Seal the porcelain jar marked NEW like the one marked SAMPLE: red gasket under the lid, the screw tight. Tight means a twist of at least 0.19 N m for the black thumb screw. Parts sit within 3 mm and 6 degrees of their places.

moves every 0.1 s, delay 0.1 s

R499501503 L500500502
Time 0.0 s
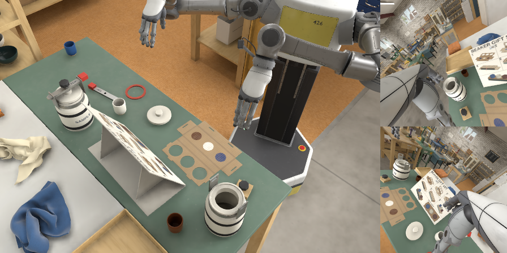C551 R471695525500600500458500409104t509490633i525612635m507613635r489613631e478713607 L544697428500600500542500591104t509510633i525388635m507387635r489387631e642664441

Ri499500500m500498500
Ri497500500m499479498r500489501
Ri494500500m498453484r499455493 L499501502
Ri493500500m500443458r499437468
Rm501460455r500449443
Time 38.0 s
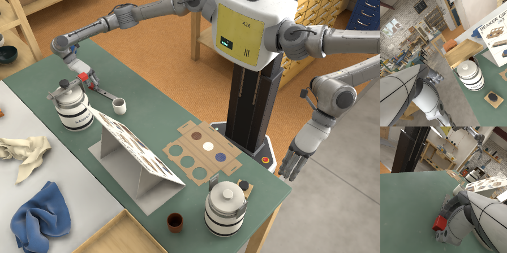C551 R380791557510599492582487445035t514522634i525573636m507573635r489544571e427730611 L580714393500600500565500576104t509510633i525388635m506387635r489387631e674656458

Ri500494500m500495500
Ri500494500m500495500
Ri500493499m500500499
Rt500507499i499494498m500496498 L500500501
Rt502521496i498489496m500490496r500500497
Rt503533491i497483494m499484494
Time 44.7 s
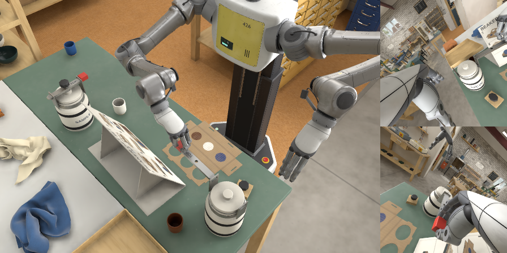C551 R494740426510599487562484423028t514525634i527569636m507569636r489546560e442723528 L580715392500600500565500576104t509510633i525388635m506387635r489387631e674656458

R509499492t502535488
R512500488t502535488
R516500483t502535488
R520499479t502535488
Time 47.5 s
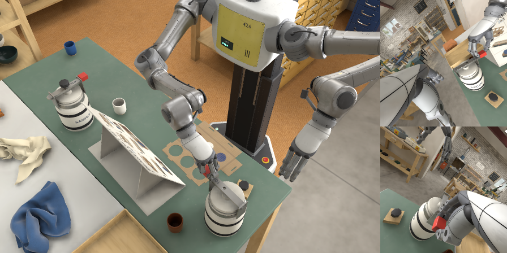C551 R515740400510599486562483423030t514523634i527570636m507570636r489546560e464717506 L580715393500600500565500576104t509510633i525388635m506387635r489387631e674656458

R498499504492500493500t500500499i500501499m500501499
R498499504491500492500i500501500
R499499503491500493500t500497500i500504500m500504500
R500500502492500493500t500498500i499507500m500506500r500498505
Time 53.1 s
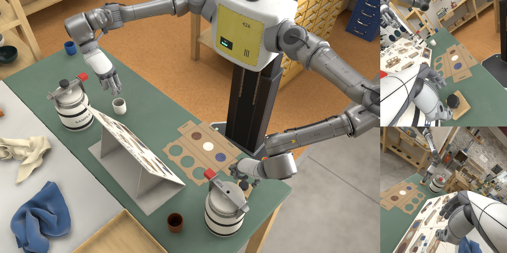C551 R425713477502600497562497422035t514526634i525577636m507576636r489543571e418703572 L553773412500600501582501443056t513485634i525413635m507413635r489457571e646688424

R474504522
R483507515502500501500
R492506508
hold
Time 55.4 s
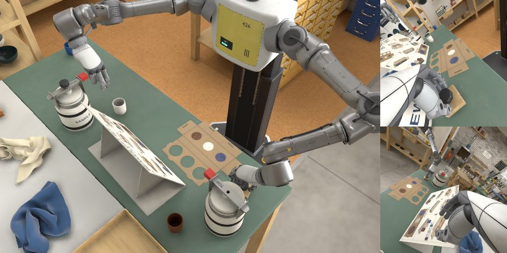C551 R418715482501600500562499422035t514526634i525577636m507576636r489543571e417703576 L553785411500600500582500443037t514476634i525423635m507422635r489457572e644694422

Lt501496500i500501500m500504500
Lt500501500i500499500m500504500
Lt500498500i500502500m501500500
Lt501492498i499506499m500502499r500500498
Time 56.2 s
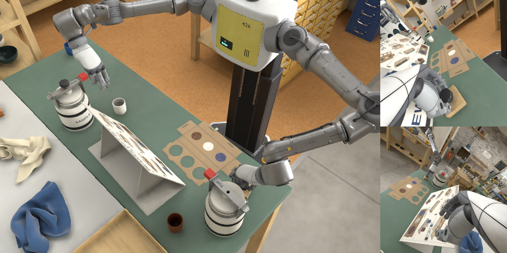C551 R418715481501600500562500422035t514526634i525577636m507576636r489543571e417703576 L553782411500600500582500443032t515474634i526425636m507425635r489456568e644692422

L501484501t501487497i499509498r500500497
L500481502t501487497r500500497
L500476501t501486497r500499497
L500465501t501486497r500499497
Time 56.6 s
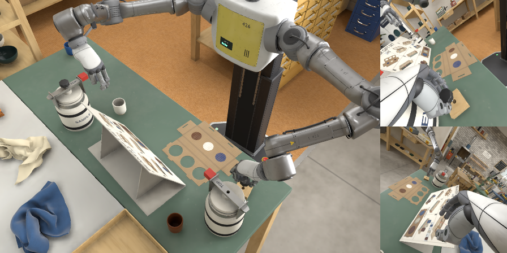C551 R418715481501600500562499422035t514526634i525577636m507576636r489543571e417703576 L553774411500600500582500443032t515474634i526426636m507426635r489456564e646688424

L500454501500499500500t501486497m500506498r500499497
L500445501500497500500t501484497i499509498m500507498
L498442499500493500500t501483496i499510498r500499498
L493450491500480500500t501483496r500498499e506477508
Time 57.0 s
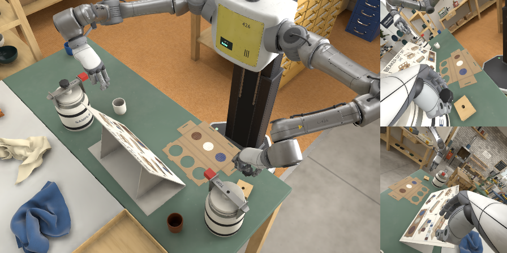C551 R418715482501600500562499422035t514526634i525577636m507576636r489543571e417703576 L552749410500600499587500450031t515474634i526426636m507426635r489455561e650678427

L487463483501467500500t501483496e505481507
L485474479501461500500t501483496
L486480480500460500500t501483496
L487484482499460501500t501483496
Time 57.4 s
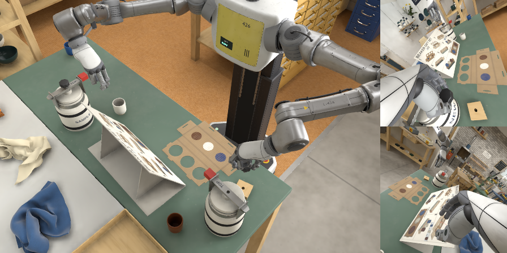C551 R418715481501600500562499422035t514526634i525577636m507576636r489543571e417703576 L547738403501600500600499497031t515474634i526426636m507426635r489453560e652672430

L487486483499460501500t501483496
L487487483499460501500t501483496
L486488482499460501500t501483496
L485489480499460501500t501483496
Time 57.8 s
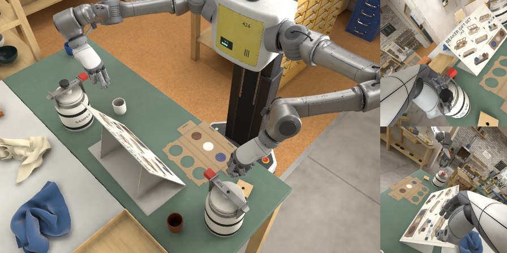C551 R418715482501600500562500422035t514526634i525577636m507576636r489543571e417702576 L540731394500600501580499559031t515474634i526426636m507426635r489453560e649673428

L484489479499461500500t501483496
L483490478498465500500t501483496
L483492478498470500500t501483496e461507481
L487499483499478500500t501483496e469504486
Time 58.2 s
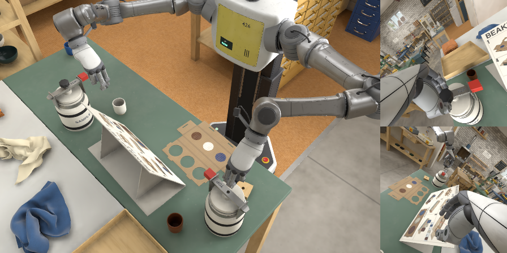C551 R418715481501600500562500422035t514526634i525577636m507576636r489543571e417702576 L533727384499600500543500590031t515474634i526426636m507426635r489453560e636677420

L492505489499485499500t501483496
L497506495499492499500t501483496
Lt501483496
Lt501483496
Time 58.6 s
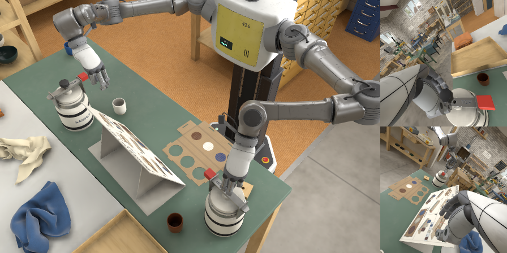C551 R418715481501600500562499422035t514526634i525577636m507576636r489543571e417702577 L532729382500600500534500594031t515474634i526426636m507426635r489453560e631678418

Lt501483496
Lt501483496
Lt501483496
L500501501t501483496
L501506501t501483496
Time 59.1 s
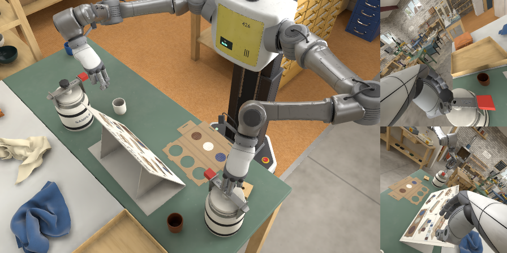C551 R418715482501600500562499422035t514526634i525577636m507576636r489543571e417702577 L531729382500600500534500594031t515474634i526426636m507426635r489453560e630678418

L501510501499500500500t501483496
L501510501t501483496
L501507501t501483496
L501505501t502483496
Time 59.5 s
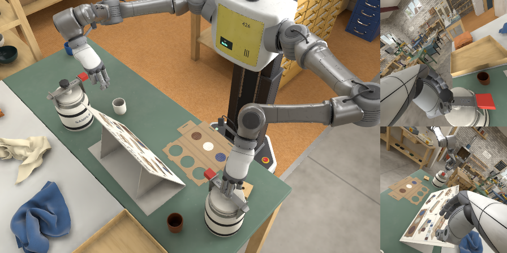C551 R418715481501600500562499422035t514526634i525577636m507576636r489543571e417702577 L532733382500600499534501594031t515474634i526426636m507426635r489453560e631680418

L501504501t502483496
L501504501t502483496
L501504501t502483496
L501506501t502483496
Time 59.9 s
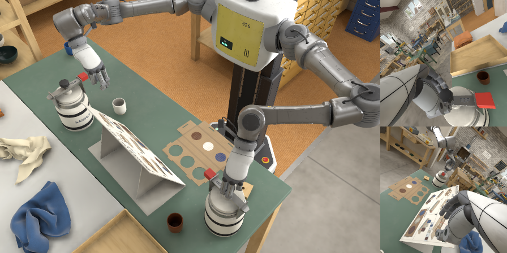C551 R418715482501600500562499422035t514526634i525577636m507576636r489543571e417702577 L532734382500600499534501594031t515474634i526426636m507426635r489453560e631681418

L501508501t502483496i498510497
Lt502483496
Lt502483496
Lt502483496
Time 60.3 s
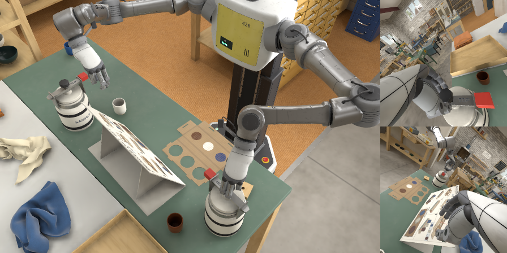C551 R418715482501600500562499422035t514526634i525577636m507576636r489543571e417702576 L531734382500600498534502594031t515474634i526426635m507426634r489453560e630681418

Lt502482496
Lt502482496
Lt502482496
L502505500t502482496
L501504500t502482496
L501503500t502482496
L502502501t502482496
L503501502t502482496
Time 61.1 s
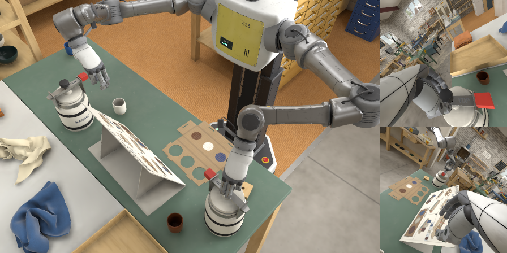C551 R418715482501600500562499422035t514526634i525577636m507576636r489543571e417702576 L531734382500600499534501594031t515474634i526426635m507426634r489453560e630681418

L502501501t502482496
L501500501t502482496i499510498
L501500501t502483496
Lt502483496
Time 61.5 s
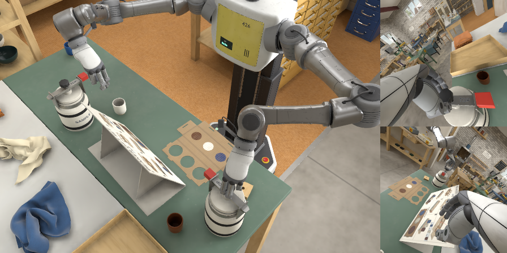C551 R418715482501600500562499422035t514526634i525577636m507576636r489543571e417702577 L532734382500600499534501594031t515473634i526426636m507426635r489453560e631681418

L500499500t501483495
Lt502483495
L499500500t502483496
L500501501t501483496
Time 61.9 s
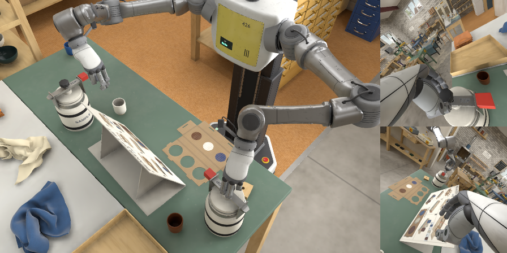C551 R418715481501600500562499422035t514526634i525577636m507576636r489543571e417702577 L532733381500600499534501594031t515473634i526426636m507426635r489453560e630681418

L501502501t502483496
L501503501t502483496
Lt502483496
Lt502483496
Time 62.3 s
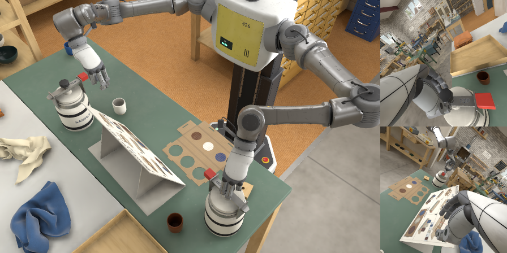C551 R418715482501600500562499422035t514526634i525577636m507576636r489543571e417702577 L531734381500600499534501594031t515473634i526426636m507426635r489453560e630681418

Lt502483496
L499501502t502483496
Lt502483496
L500500501t502483496
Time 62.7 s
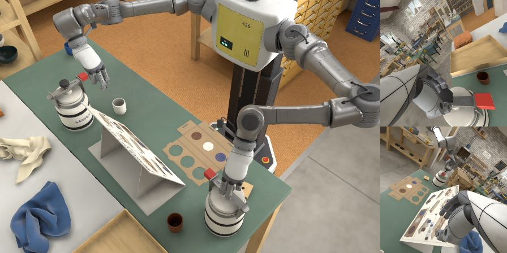C551 R418715482501600500562499422035t514526634i525577636m507576636r489543571e417702577 L531734382500600499534501594031t515473634i526426636m507426635r489453560e630681418

L500499502t502483496
L500500503t502483496
L501499503t502483496
L502499503t502483496
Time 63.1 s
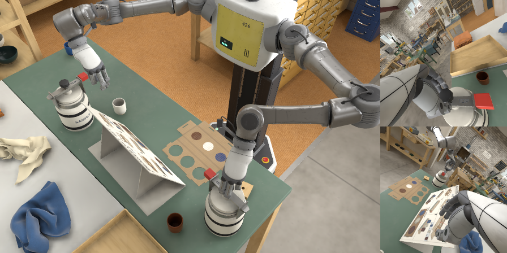C551 R418715481501600500562499422035t514526634i525577636m507576636r489543571e417702577 L531733382500600499534501594031t515473634i526426636m507426635r489453560e630681418

Lt502483496
L501501502t502483496
L500502501
L500503501
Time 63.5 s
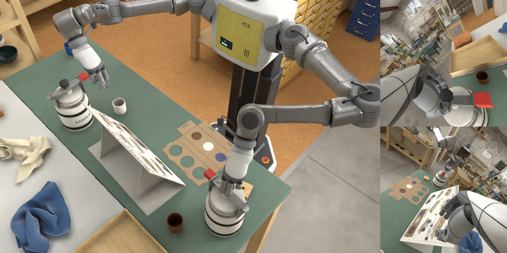C551 R418715482501600500562499422035t514526634i525577636m507576636r489543571e417702577 L531734382500600499534501594031t515473634i526426636m507426635r489453560e630681418

hold
L501503501
hold
L501501501
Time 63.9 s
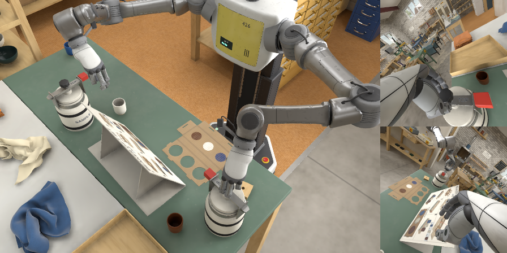C551 R418715482501600500562499422035t514526634i525577636m507576636r489543571e417702577 L531734382500600499534501594031t515473634i526426636m507426635r489453560e630681418

L502500501
L502501500
L502500500
L503499501
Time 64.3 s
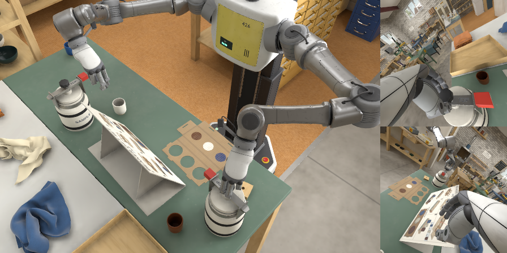C551 R418715482501600500562499422035t514526634i525577636m507576636r489543571e417702577 L532734382500600499534501594031t515473634i526426636m507426635r489453560e631681418

hold
L501499500
hold
L500500500
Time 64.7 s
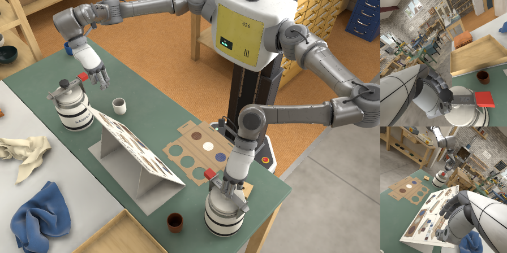C551 R418715481501600500562499422035t514526634i525577636m507576636r489543571e417702577 L532733382500600499534501594031t515473634i526426636m507426635r489453560e631681418

hold
L501502501
hold
L501503501
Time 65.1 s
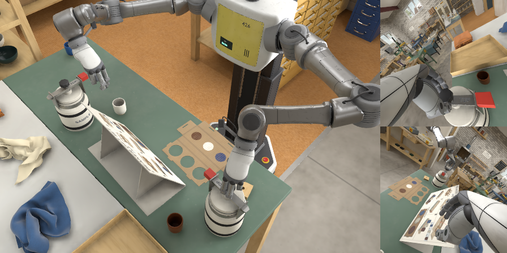C551 R418715482501600500562499422035t514526634i525577636m507576636r489543571e417702577 L532734382500600499534501594031t515473634i526426636m507426635r489453560e631681418

hold
L501503501
L500503502
L501502501
L501501499
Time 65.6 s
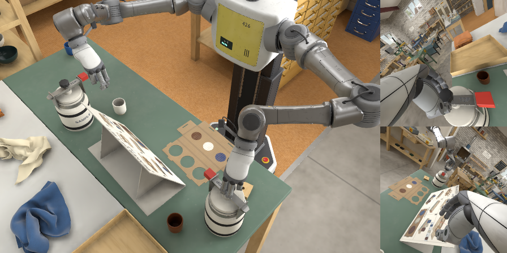C551 R418715482501600500562499422035t514526634i525577636m507576636r489543571e417702577 L532734382500600499534501594031t515473634i526426636m507426635r489453560e631681418

hold
L500500500
L500500500
L500499500
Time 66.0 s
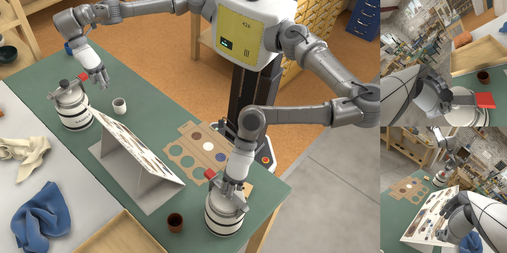C551 R418715482501600500562499422035t514526634i525577636m507576636r489543571e417702577 L532734381500600499534501594031t515473634i526426636m507426635r489453560e631681418

L499498500
L499499500
L499501501
L500502501
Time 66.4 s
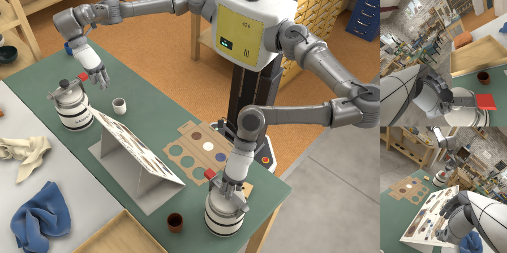C551 R418715482501600500562499422035t514526634i525577636m507576636r489543571e417702577 L531733381500600499534501594031t515473634i526426636m507426635r489453560e630681418

L501502501
L501502501
L501503501
L501503502
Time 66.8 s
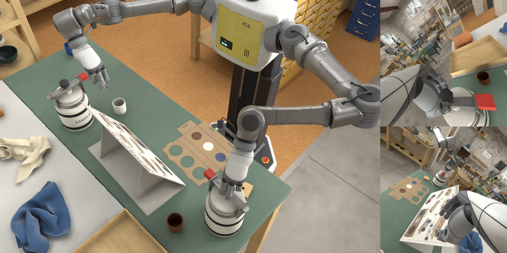C551 R418715482501600500562499422035t514526634i525577636m507576636r489543571e417702577 L531734381500600499534501594031t515473634i526426636m507426635r489453560e630681418

L501502502
L500501502
L500500502
hold
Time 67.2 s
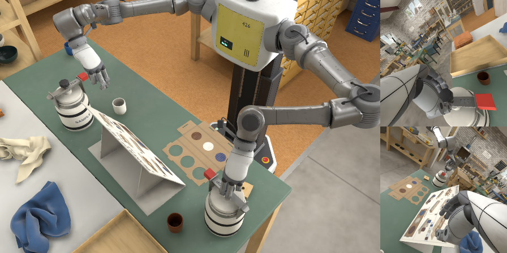C551 R418715481501600500562499422035t514526634i525577636m507576636r489543571e417702577 L531734381500600499534501594031t515473634i526426636m507426635r489453560e630681418

L499499502
L499499503
L500501502
Li498511497
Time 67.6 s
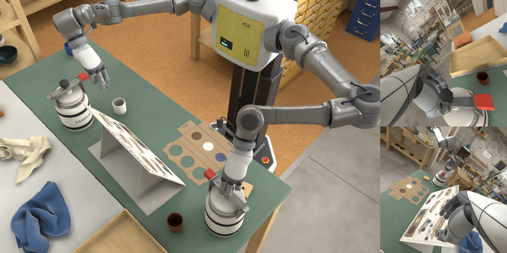C551 R418715482501600500562499422035t514526634i525577636m507576636r489543571e417702577 L531733382500600499534501594031t515473634i526426636m507426635r489453560e630681417

L501502501
L501502501
hold
L500502500
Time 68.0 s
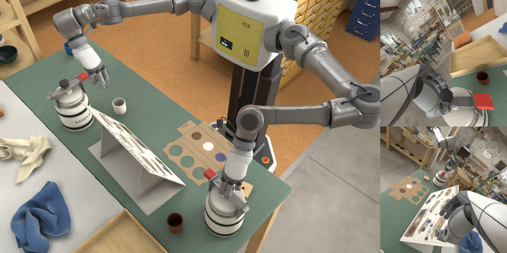C551 R418715482501600500562499422035t514526634i525577636m507576636r489543571e417702577 L531734382500600499534501594031t515474634i526426636m507426635r489453560e630681417

hold
L501500502
L500501502
L500500502
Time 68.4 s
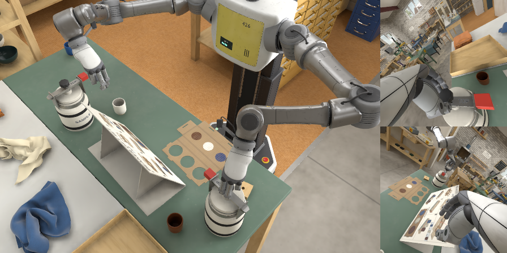C551 R418715482501600500562499422035t514526634i525577636m507576636r489543571e417702577 L531734382500600499534501594031t515474634i526426635m507426635r489453560e630682417

L501499503
hold
L501499502
L501499502
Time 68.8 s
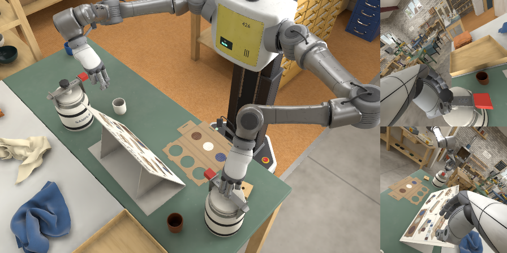C551 R418715482501600500562499422035t514526634i525577636m507576636r489543571e417702577 L531733382500600499534501594031t515474634i526426635m507426635r489453560e630681417

hold
L501501502
L501502501
L501503501
hold
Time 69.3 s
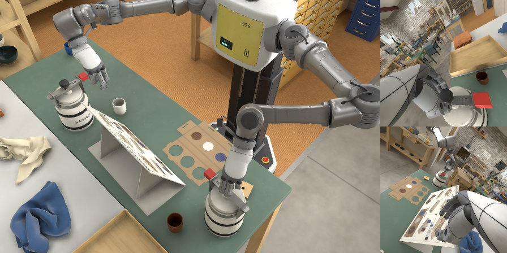C551 R418715482501600500562499422035t514526634i525577636m507576636r489543571e417702577 L531734382500600499534501594031t515474634i526426635m507426635r489453560e630681418

L501503502
L500503501
L501502501
L502501501
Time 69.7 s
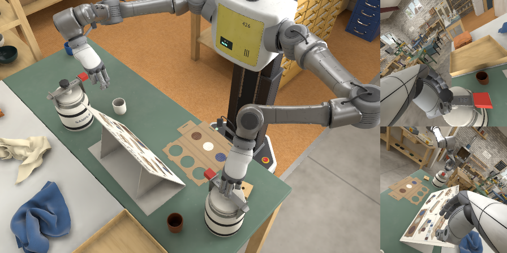C551 R418715482501600500562499422035t514526634i525577636m507576636r489543571e417702577 L531734382500600499534501594031t515474634i526426635m507426635r489453560e630682417

L502501502
L502500502
L503499501
hold
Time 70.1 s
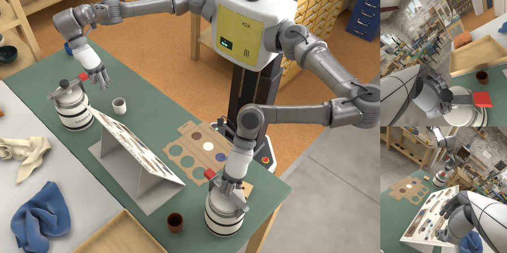C551 R418715482501600500562499422035t514526634i525577636m507576636r489543571e417702577 L532733383500600499534501594031t515474634i526426635m507426635r489453560e631681418

L502499500
L502499500
hold
L501501501
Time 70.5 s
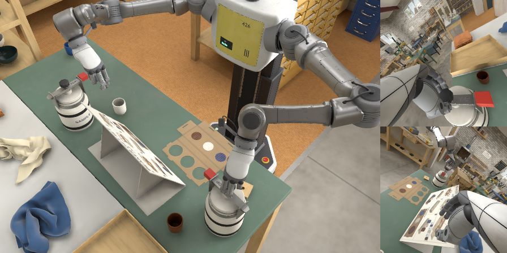C551 R418715482501600500562499422035t514526634i525577636m507576636r489543571e417702577 L532733382500600499534501594031t515474634i526426635m507426635r489453560e631681418

L501502501
L501502501
L501502501
L500503501
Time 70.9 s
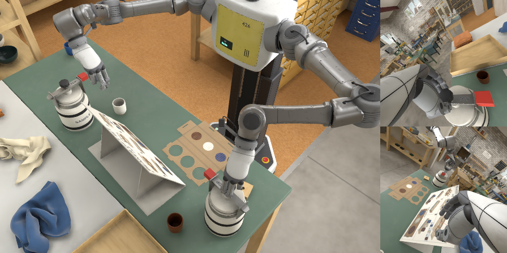C551 R418715482501600500562499422035t514526634i525577636m507576636r489543571e417702577 L532734382500600499534501594031t515474634i526426635m507426635r489453560e631681418

hold
hold
L500502501
L501501500
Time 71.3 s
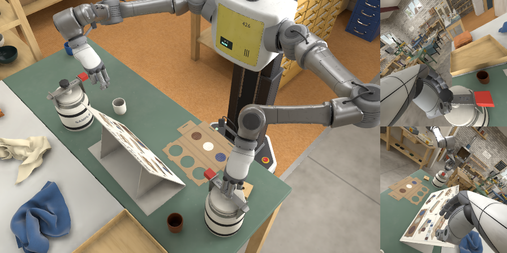C551 R418715482501600500562499422035t514526634i525577636m507576636r489543571e417702577 L532734382500600499534501594031t515474634i526426635m507426635r489453560e631681418

L501501500
L501500500
L501499499
L501500500
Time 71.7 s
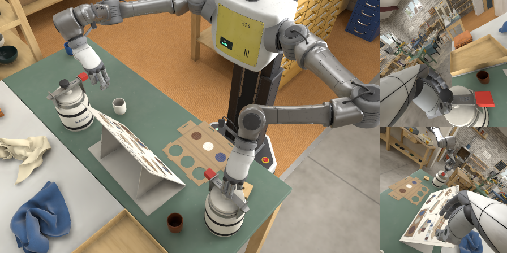C551 R418715482501600500562499422035t514526634i525577636m507576636r489543571e417702577 L532734382500600499534501594031t515474634i526426635m507426635r489453560e631681418

L500499500
hold
hold
L500501501
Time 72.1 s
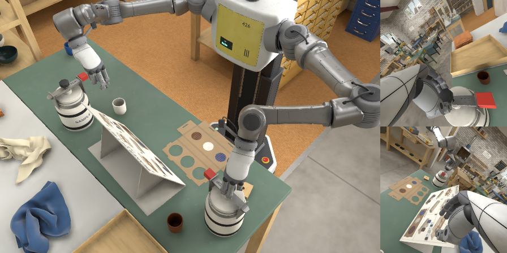C551 R418715482501600500562499422035t514526634i525577636m507576636r489543571e417702577 L532733381500600499534501594031t515474634i526426635m507426635r489453560e631681418

L500502501
L501503501
hold
L501502501
L501503501
